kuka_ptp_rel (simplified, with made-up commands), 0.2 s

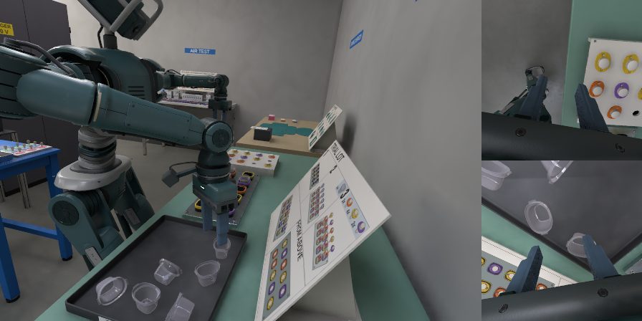R joints 109 73 -123 108 -93 72 -1, 418 -383 94, 6 -3 -100, -58 81 -6, 54. L joints 93 95 -90 116 -89 94 -89, 330 449 172, 0 1 -100, 94 -35 -1, 38. Torso joints 436. Base. Camera 468 -856 414, -1 95 -31, 100 3 7

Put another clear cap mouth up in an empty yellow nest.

R: PTP_REL {A1 -1.03, A2 1.79, A3 0.22, A4 -4.38, A5 1.97, A6 1.24, A7 -8.82}
L: PTP_REL {A1 -0.02, A2 0.04, A3 -0.02, A4 -0.05, A5 0.00, A6 -0.06, A7 -0.09}
